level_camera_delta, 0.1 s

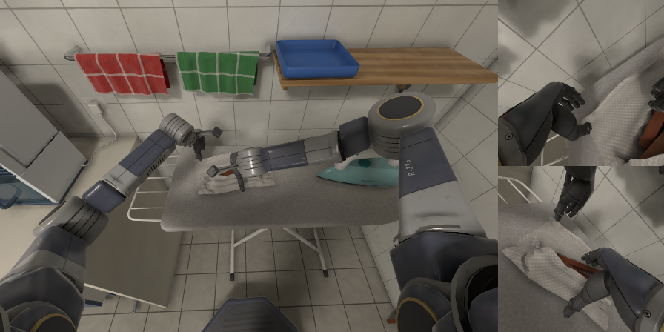R -39 575 436, -1 100 4, -28 -4 96, 96, tips 15 -13 123, 21 106 124, 4 106 125, -13 107 122, -28 104 102. L -184 552 527, 0 100 0, 7 0 -100, 40, tips 15 -19 124, 21 -74 125, 4 -74 125, -13 -74 122, -28 -76 109. Base. Camera 1494, 0 77 64, 100 0 0

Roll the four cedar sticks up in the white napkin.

R501512500500500500500t501500500i500500500m500499500r500500501l500500500 L500500500t500500500i500500500m500500500r500500500l500500500 B500500500
